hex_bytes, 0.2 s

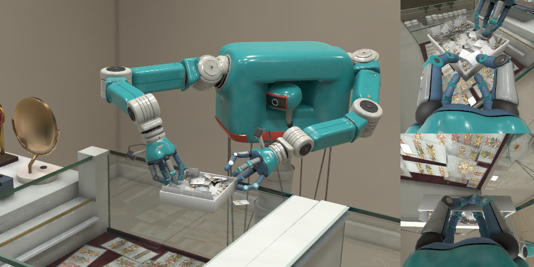R -57 669 1653, 37 92 -15, 86 -28 43, 8, tips 0 -6 122, 8 0 123, 0 15 122, -14 0 123. L 109 655 1677, -83 34 -43, -54 -66 53, 45, tips 0 30 123, 29 0 123, 0 -29 123, -29 0 123. Camera 1640, 1 30 95, 100 -3 0

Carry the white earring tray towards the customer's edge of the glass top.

800800800800800800FFF8008008008008008008008008008008007F38007F8808800800800A2D800800800800800800800800800800800800
